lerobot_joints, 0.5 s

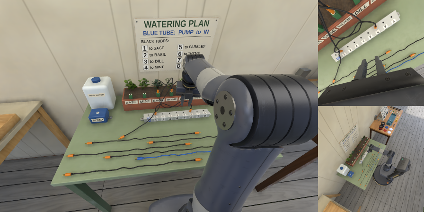R joints 4 18 80 -2 74 11, 504 -40 193, 15 -4 -99, -26 -97 0, 25. Torso joints 375. Base. Head -6 41. Camera 24 145 609, 75 -7 -66, -10 -100 0
{"j1.pos": 4.4, "j2.pos": 17.6, "j3.pos": 79.8, "j4.pos": -1.7, "j5.pos": 73.7, "j6.pos": 10.8, "grip.pos": 23, "t1.pos": 375.2, "forward.pos": 0.0, "left.pos": 0.0, "turn_left.pos": 0.0, "pan.pos": -5.7, "tilt.pos": 41.2}

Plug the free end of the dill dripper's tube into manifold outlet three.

{"j1.pos": -4.3, "j2.pos": 27.7, "j3.pos": 72.9, "j4.pos": 4.0, "j5.pos": 85.6, "j6.pos": 32.3, "grip.pos": 23, "t1.pos": 375.2, "forward.pos": 0.0, "left.pos": 0.0, "turn_left.pos": 0.0, "pan.pos": -5.6, "tilt.pos": 41.3}
